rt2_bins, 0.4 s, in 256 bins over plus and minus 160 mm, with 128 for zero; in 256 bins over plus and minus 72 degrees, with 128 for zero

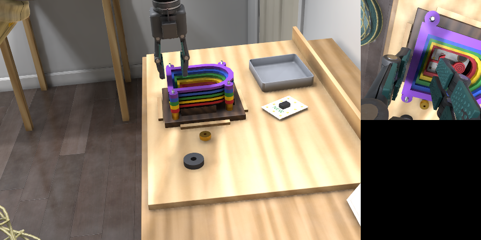R 662 -170 133, 0 0 -100, 94 -35 0, 42. Camera 277 -1131 640, 32 78 -54, 90 -42 -8

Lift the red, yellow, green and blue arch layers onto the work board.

0 127 128 95 128 128 128 160
